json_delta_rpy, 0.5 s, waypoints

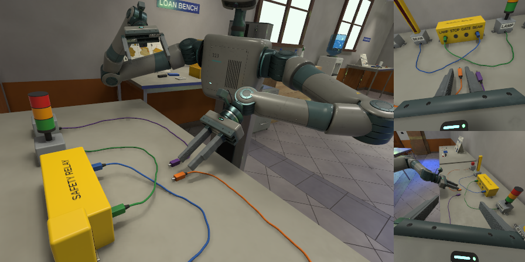R 462 -160 276, 47 72 -51, 78 -61 -14, 128. L 638 150 51, 77 -27 -58, -33 -94 0, 36. Camera 1060 406 379, -79 -44 -43, -53 85 9

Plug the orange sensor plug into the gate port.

{"right": {"position": {"x": 0.3, "y": 0.0, "z": -0.1}}, "left": {"position": {"x": 19.3, "y": -6.4, "z": -30.4}, "rotation": {"roll": -0.3, "pitch": -0.3, "yaw": 0.5}, "grip": 0.23}}
